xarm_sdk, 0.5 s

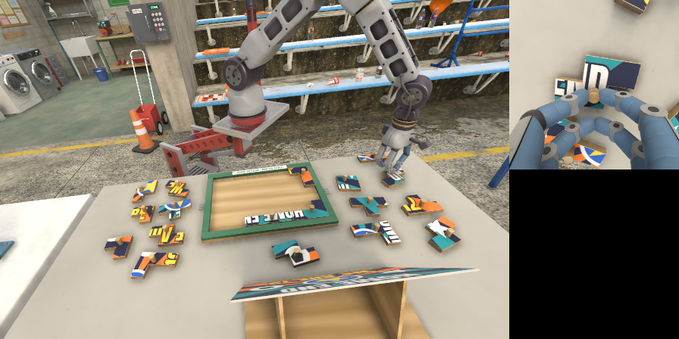R 869 -19 837, 0 1 -100, -45 -89 0, 8, tips 19 -12 146, 18 12 146, -18 6 144, -18 -6 144. Base. Camera 872 -768 1335, -48 63 -61, 83 55 -8
arm.set_servo_cartesian([869.0, -19.2, 836.6, -179.8, 0.3, -27.0])
arm.set_gripper_position(57)
arm.move_thumb(18.5, -12.0, 145.8)
arm.move_index(18.4, 12.4, 145.5)
arm.move_middle(-18.4, 5.8, 143.5)
arm.move_ring(-18.4, -5.8, 143.5)
base.move(0.0, 0.0, 0.0)

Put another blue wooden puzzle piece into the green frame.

arm.set_servo_cartesian([853.8, -37.7, 889.3, -179.8, 0.2, -27.8])
arm.set_gripper_position(0)
arm.move_thumb(18.5, -2.1, 141.6)
arm.move_index(18.4, -2.2, 139.5)
arm.move_middle(-18.4, -3.6, 139.3)
arm.move_ring(-18.4, 3.6, 139.3)
base.move(0.0, -0.1, 0.0)
